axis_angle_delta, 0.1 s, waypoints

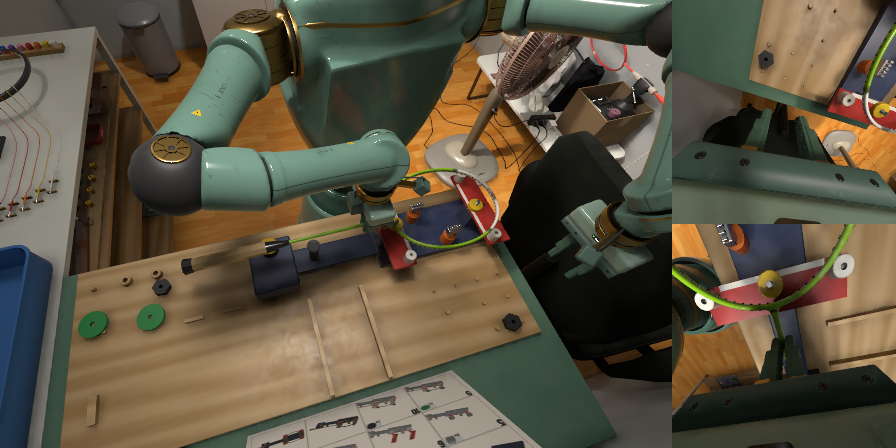R 349 -124 139, 0 1 -100, 99 -10 0, 6. L 576 168 193, 0 1 -100, -100 1 0, 35. Base. Camera 631 -325 733, -45 21 -87, 37 93 3

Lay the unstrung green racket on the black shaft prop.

right position: -0.1 0.0 -0.1; rotation: -0.57 -0.78 -0.25 0.6; gripper: 0.0
left position: 0.0 0.0 0.0
base: 0.0 0.0 0.0
